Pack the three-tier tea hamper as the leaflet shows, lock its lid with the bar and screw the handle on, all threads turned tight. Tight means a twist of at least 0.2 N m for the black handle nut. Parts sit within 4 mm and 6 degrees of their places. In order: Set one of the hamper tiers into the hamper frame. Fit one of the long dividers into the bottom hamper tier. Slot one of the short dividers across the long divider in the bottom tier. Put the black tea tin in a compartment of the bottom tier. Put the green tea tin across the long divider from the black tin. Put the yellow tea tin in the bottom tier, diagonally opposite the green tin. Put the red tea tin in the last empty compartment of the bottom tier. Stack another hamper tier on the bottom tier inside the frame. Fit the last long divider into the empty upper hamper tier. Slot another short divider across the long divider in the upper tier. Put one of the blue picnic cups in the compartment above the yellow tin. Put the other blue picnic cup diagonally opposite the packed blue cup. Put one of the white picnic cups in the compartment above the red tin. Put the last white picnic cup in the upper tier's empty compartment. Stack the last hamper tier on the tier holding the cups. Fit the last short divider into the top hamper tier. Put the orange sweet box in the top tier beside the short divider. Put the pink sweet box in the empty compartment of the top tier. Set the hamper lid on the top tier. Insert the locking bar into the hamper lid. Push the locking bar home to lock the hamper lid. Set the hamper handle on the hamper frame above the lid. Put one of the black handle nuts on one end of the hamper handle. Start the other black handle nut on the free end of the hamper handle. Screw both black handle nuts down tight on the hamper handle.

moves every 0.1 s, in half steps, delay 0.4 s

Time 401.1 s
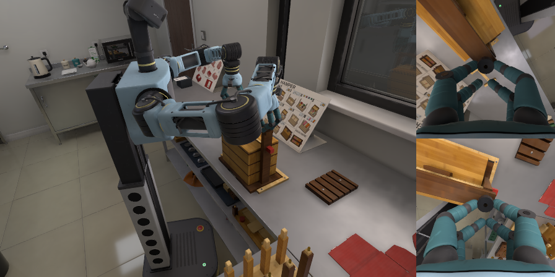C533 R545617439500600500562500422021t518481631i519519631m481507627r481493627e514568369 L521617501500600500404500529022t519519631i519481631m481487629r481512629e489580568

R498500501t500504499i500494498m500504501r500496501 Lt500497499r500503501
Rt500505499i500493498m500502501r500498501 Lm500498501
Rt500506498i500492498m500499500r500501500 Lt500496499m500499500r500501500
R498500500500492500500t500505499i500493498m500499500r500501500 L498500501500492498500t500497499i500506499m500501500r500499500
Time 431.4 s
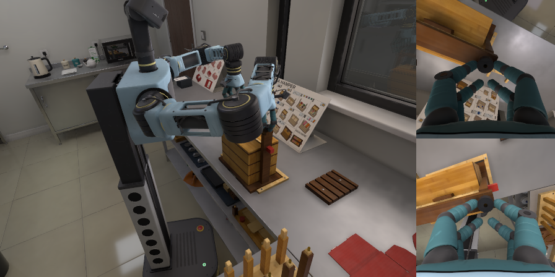C533 R544617441500600500531500405025t518480632i519521631m481512629r481486629e514568370 L522617501501600500417501556025t519520631i519479631m481489629r481512629e489578568

R521500497500344500500r500497501e506510508 L477498484498334500500m500497501
R520500501500352500500e507504512 L480500481500342500500
R514500503500390498500e507504512 L485500484500384500500
R508500502m500501500e504502507 L490500491500432500500m500499500r500501500
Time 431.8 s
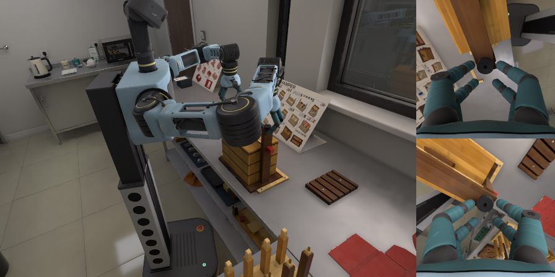C533 R546617438500600500590500457035t518475631i519525631m481522630r481478630e514569369 L518617501501600500404501473034t519525631i519474631m481478630r481521630e487576570

hold
L496498499
R498498500500498500500
hold
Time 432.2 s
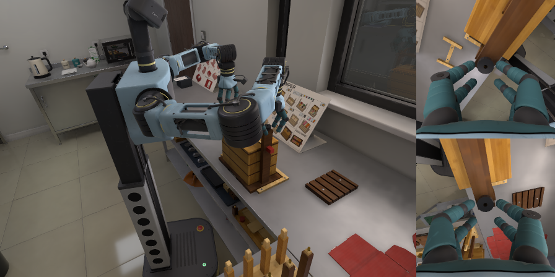C533 R550617438500600500594500533034t518475631i519525631m481524631r481475631e515570370 L516617499501600500455501411034t519525631i519475631m481476631r481524631e488575569

hold
Rt500504500i500496500m500496500r500505500 Lt500496500i500504500m500505500r500496500
hold
Rt500504500m500496500r500505500 Lt500495500i500504500m500505500r500496500
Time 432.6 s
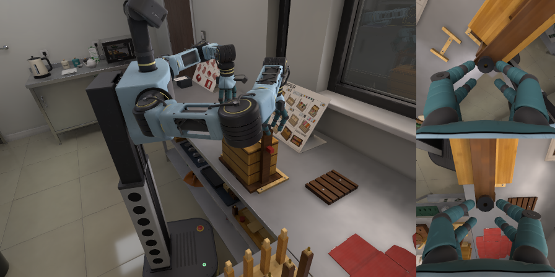C533 R550617438500600500590499544034t518475631i519525631m481525631r481475631e515571370 L515617499501600500467500406034t519525631i519475631m481475631r481525631e488574569

Rt500504500i500496500m500496500r500505500 Lt500496500i500504500m500505500r500496500
Rt500504500m500496500r500505500 Lt500495500i500504500m500505500r500496500
Rt500504500i500496500m500496500r500505500 Lt500501500i500504500m500505500r500496500
Rt500499500i500499500m500496500r500505500 Li500499500m500505500r500496500
Ri500501500m500496500r500505500 Lm500505500r500496501
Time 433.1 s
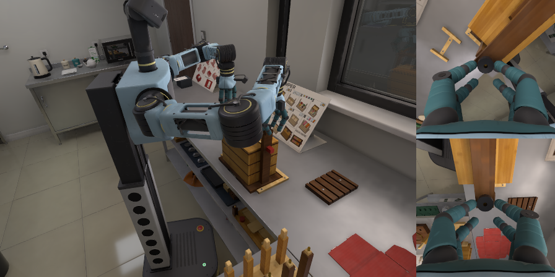C533 R550617438500600500590500544027t518478631i519522630m481522631r481479631e515571370 L515617499501600500466500406027t519521631i519478631m481479631r481522631e488574569

Rm500496500r500505500 Lm500505500r500496500
Rm500496500r500505500 Lm500505500r500496500
Rm500496500r500505500 Lm500505500r500495500
Rm500496500r500505500 Lm500505500r500495500
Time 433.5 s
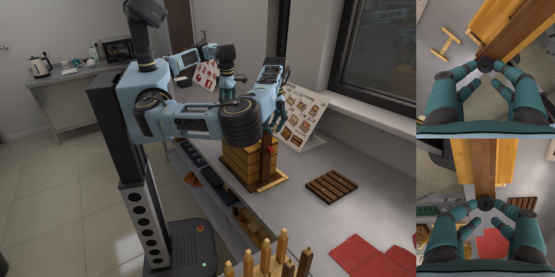C533 R550617438500600500590500544024t518480631i519520631m481517631r481485631e515571370 L515617499501600500466501406025t519521631i519479631m481484631r481517631e488574569

Rm500501500r500505500 Lm500505500r500495500
Rt500505499i500493498m500494498r500507497 Lm500505500r500495500
Rt500516494i500477491m500478489r500521488 Lr500495500
Rt500499500i500496500m500496500r500501500 Lt500499500i500501500m500501500r500499500
